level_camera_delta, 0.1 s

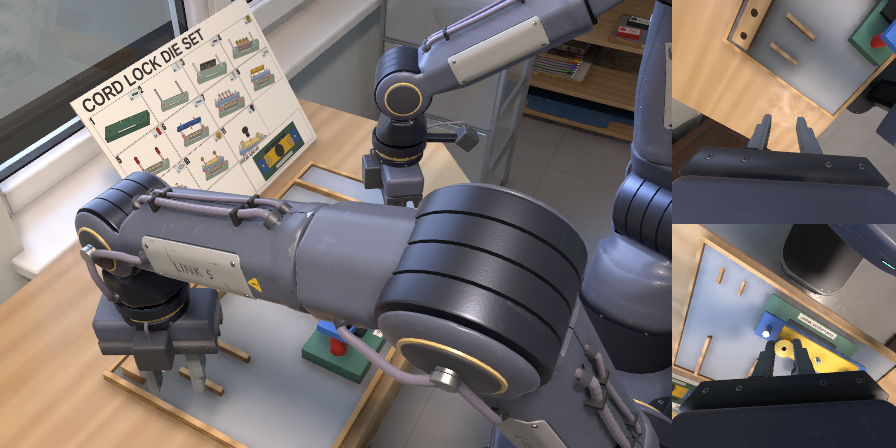R 81 607 674, 0 100 0, 11 0 -99, 25. L -169 579 395, 0 100 0, 100 0 1, 35. Base. Camera 740, 0 67 74, 100 0 0

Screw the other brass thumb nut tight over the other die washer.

R500502500500500500515 L500500500 B500500500
